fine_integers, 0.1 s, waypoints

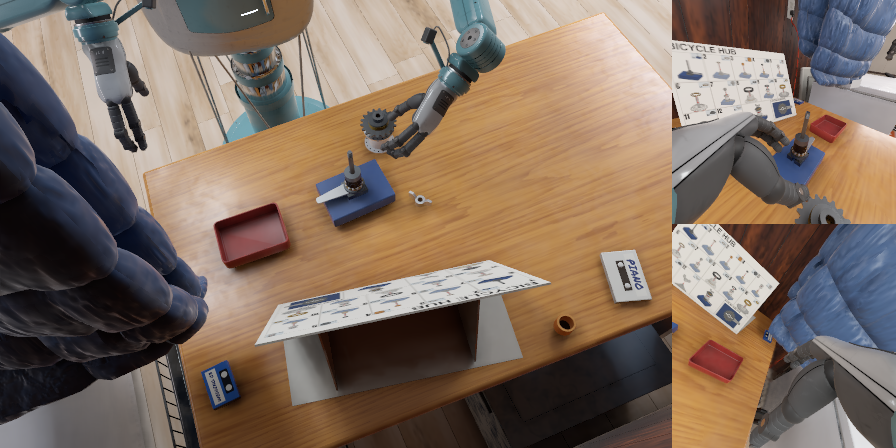R 501 -118 297, 0 0 -100, 100 0 0, 96, tips 15 -12 123, 21 106 124, 4 106 125. L 483 314 130, -16 -72 -68, -97 23 -1, 62, tips 15 -8 124, 24 -85 126, 6 -85 125. Base. Camera 1124 234 988, -47 -5 -88, 9 99 -11
50135,-11840,29710,22216,22206,-23,9600,1503,-1201,12308,2122,10562,12425,404,10631,12533,48342,31393,13041,14937,-19011,6632,6224,1545,-805,12428,2397,-8523,12572,618,-8535,12538,0,0,0

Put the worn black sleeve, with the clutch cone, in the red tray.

50162,-11808,29764,22217,22213,-12,9600,1500,-1198,12309,2123,10560,12426,403,10630,12534,49828,30393,13028,15296,-19777,6017,6285,1564,-645,12421,2398,-8565,12568,617,-8587,12536,-2,1,0
